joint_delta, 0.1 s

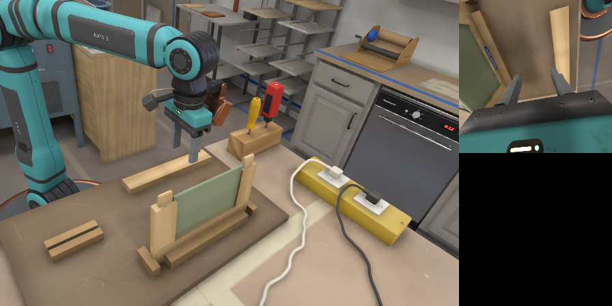R joints -28 -8 96 0 92 -68, 510 239 158, 0 -1 -100, -99 -10 0, 58. Camera 1015 -85 584, -60 56 -57, 59 79 15

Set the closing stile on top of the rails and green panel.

R465458575504466533500
